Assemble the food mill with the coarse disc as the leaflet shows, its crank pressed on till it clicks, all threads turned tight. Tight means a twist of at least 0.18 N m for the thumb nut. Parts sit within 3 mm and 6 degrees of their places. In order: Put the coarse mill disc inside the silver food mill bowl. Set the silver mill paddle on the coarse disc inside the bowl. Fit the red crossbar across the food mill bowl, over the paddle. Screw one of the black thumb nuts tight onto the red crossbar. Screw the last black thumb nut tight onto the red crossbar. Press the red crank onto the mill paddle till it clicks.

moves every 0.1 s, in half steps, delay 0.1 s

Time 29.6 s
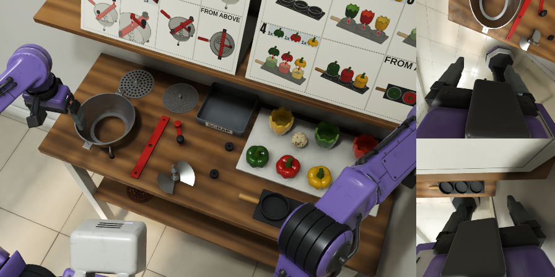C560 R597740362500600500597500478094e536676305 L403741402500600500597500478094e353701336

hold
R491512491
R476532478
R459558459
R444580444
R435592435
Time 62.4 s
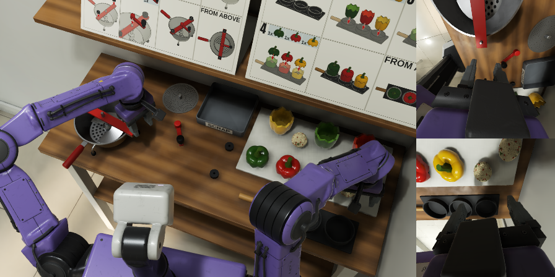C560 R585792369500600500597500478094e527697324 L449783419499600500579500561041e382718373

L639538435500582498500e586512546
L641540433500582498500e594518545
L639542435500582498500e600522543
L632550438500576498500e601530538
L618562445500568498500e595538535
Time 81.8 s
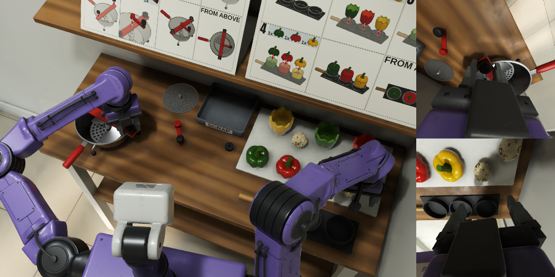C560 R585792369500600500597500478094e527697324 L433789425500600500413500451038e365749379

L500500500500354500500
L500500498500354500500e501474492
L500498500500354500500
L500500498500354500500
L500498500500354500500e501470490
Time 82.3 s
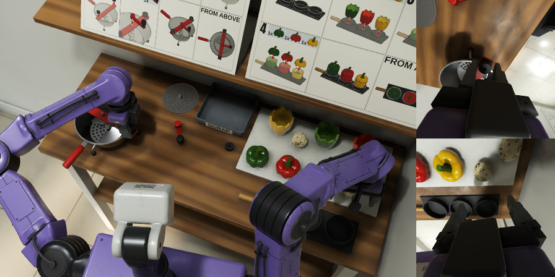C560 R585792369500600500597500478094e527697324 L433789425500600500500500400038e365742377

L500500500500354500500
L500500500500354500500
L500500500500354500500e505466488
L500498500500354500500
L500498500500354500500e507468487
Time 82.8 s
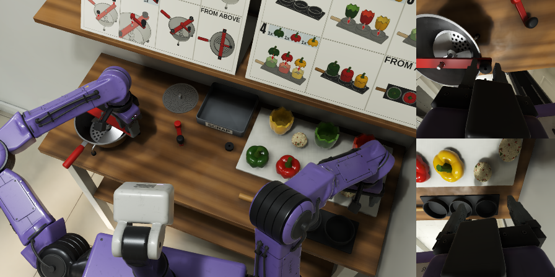C560 R585793369500600500597500478094e527697324 L433790425500600500581500442038e366737375

L500498500500354500500
L500500500500354500500e509464485
L500500500500354500500
L500500500500378500500
L500500500500424500500e507480489
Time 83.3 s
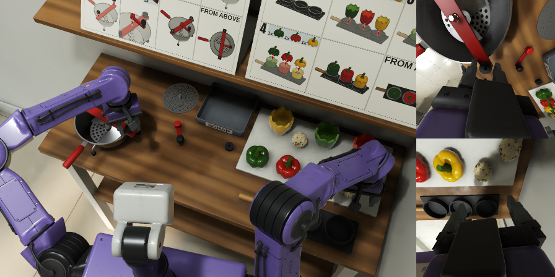C560 R585792369500600500597500478094e527697324 L434789425500600500587500550038e369727372

L500498500500466500500
hold
hold
hold
L500500498502500500462
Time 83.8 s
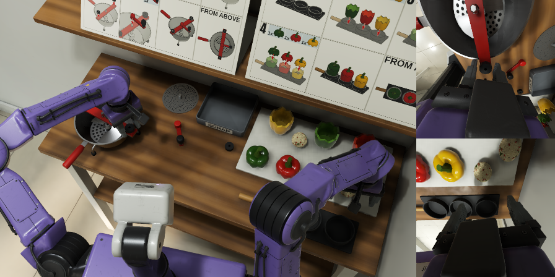C560 R585792369500600500597500478094e527697324 L433789425500600500578500562038e369726371

L500500500502508500500
L500500500500548500500
L498500500500594500500e487530513
L498500500500628500500
L498500500500642500500
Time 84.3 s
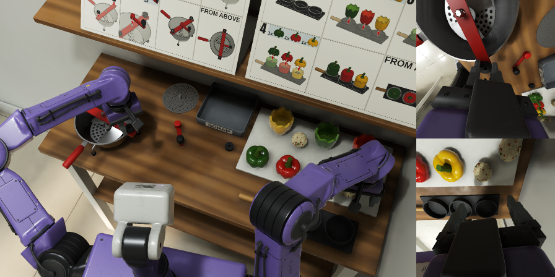C560 R585792369500600500597500478094e527697324 L434789425500600500597500525025e368730373

L500500500500644500500e487542515
L500500500500646500500
L498500500500646500500
L498500500500646500500e493536513
L500502500500646500500
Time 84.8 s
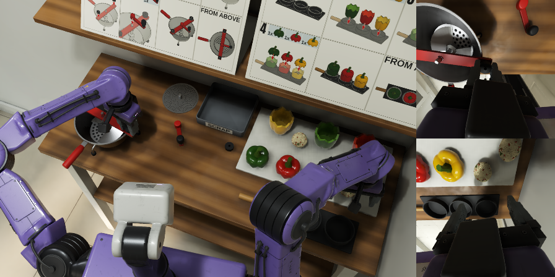C560 R585793369500600500597500478094e527697324 L434789425500600500577500436025e366736375

L500502500500646500500
L498500500500646500500e497536512
L498500500500646500500
L498500500500646500500
L498500500500646500500e499532510
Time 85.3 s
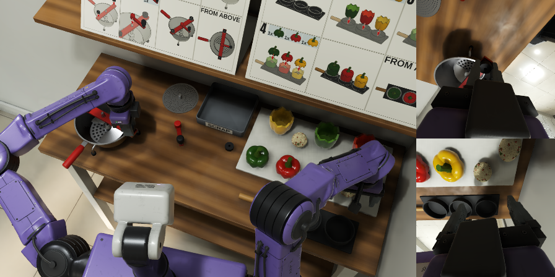C560 R585793369500600500597500478094e527697324 L434789425500600500472500404025e365745378

L498500500500646502500
L500502500500646502500
L500502500500646500500e503532510
L498500500500646500500
L498500500500646500500e503538510
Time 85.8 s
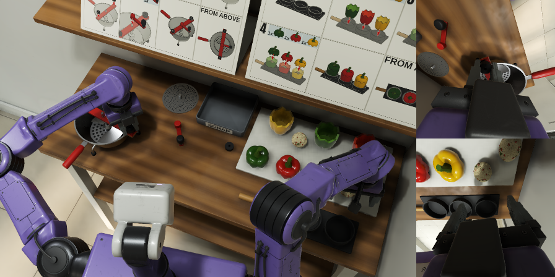C560 R585793369500600500597500478094e527697324 L434789425500600500403500477025e365751380

L498500500500648500500
L500500500500648500500
L500500500500646500500e507534510
L500500500500646500500
L500500500500646500500
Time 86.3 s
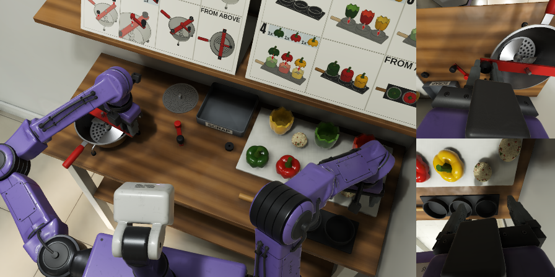C560 R585793369500600500597500478094e527697324 L434789425500600500432500573025e366758381

L498500500500646500500e507538508
L498500500500638500500
L498500500500600500500
hold
hold
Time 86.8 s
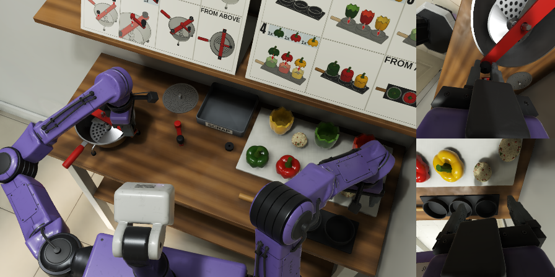C560 R585793369500600500597500478094e527697324 L434789425500600500510500599025e367764383

L500500500500504500500
hold
hold
L498500500500500500513
L498500500500492500500
L498500500500452500500
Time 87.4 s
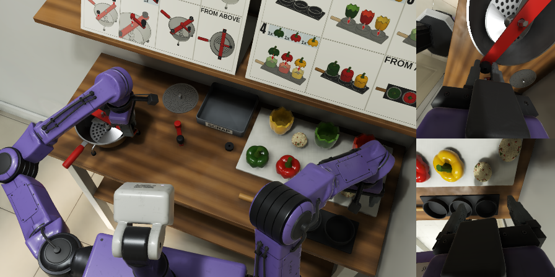C560 R585792369500600500597500478094e527697324 L433790425500600500512500599038e367764383

L500500500500406500500e496478496
L500500500500372500500
L500500500502358500500
L500500500502356500500e493466492
L500500500500354500500
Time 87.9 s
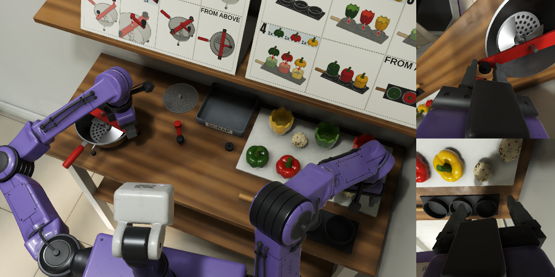C560 R585793369500600500597500478094e527697324 L433790425500600500443500582038e365758381

L500500500500354500500
L500498500500354500500e495470492
L500498500500354500500
L500500498500354500500
L500500500500354500500
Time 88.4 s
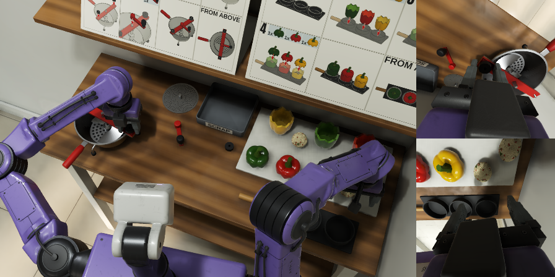C560 R585792369500600500597500478094e527697324 L433790425500600500400500491038e365751380

L500500500500354500500e499470492
L500498500500354500500
L500498500500354500500
L500498500500354500500e501470490
L500500498500354500500
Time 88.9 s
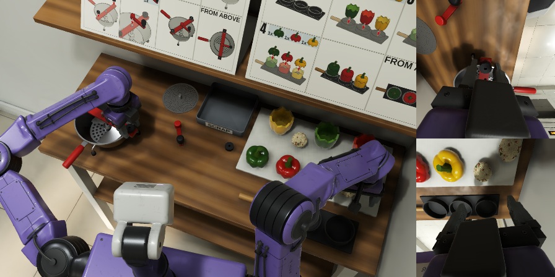C560 R585792369500600500597500478094e527697324 L433790425500600500459500409038e365744378

L500500498500354500500
L500500500500354500500e503468490
L500498500500354500500
L500500500500354500500e505470492
L500500500500354500500
